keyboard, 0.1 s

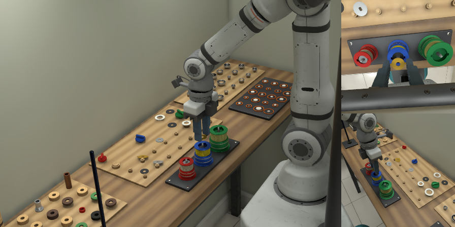R 31 887 1406, -1 100 0, 60 1 80, 31. Camera 994, -3 50 87, 100 7 0

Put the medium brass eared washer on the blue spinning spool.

> f5 x3
